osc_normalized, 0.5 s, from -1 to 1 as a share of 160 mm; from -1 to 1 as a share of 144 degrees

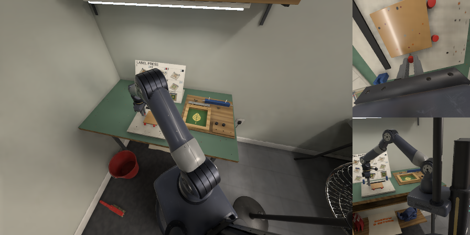R 629 91 56, 0 -1 -100, -79 62 -1, 15. Base. Camera 10 121 729, 56 -27 -79, -44 -90 0

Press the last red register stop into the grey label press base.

[-0.002, -0.003, -0.011, 0.000, 0.000, 0.000, 1.00, 0.000, 0.000, 0.000]
